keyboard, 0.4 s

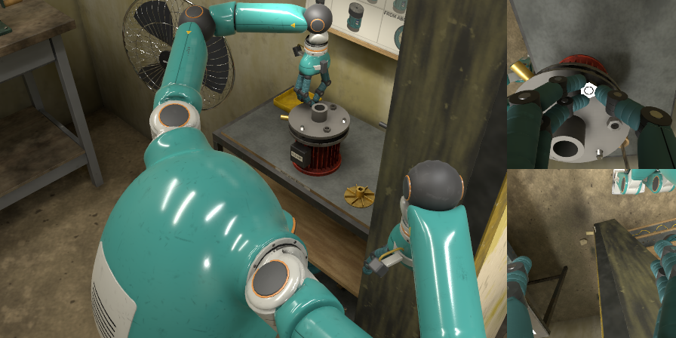R 218 723 508, 0 100 0, -53 0 85, 126, tips 0 -75 146, 12 74 147, -12 74 147. L 138 847 1240, -1 100 0, 84 1 55, 7, tips 0 12 144, 12 -14 146, -12 -9 147. Base. Camera 1024, -2 66 75, 100 3 0

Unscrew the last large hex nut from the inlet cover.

L> a3 w2 q47 x7
